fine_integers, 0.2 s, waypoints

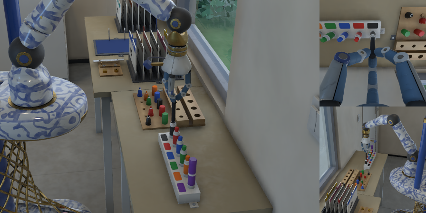R 546 18 181, -1 0 -100, 13 99 0, 7, tips 0 -13 146, 11 6 146, -9 5 146. Base. Camera 758 -1243 867, -18 85 -49, 98 22 3
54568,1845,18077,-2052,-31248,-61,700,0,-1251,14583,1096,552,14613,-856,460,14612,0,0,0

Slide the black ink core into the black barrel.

54576,1853,17653,-2053,-31259,-72,0,0,-70,14031,-430,-405,13612,691,-417,13580,-15,-12,0
